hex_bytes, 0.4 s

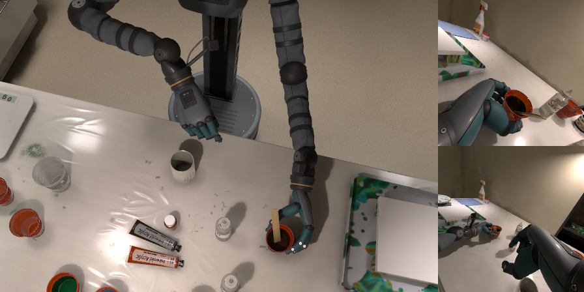R 11 841 444, 45 87 -18, 15 -27 -95, 20, tips 15 23 124, 15 71 126, 7 44 74, -10 40 66, -22 39 59. L 178 1006 217, -68 43 -59, -65 0 76, 54, tips 16 -12 124, 21 -82 126, 4 -80 126, -12 -78 122, -28 -80 110. Camera 1798, 2 90 43, 100 -2 0

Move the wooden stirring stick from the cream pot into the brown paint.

7FD807806800800800CAF80080080080080080080080080080080080080080080080080080080080080047480584D8028027C28018007BE8028007AD8007F37AB7E7
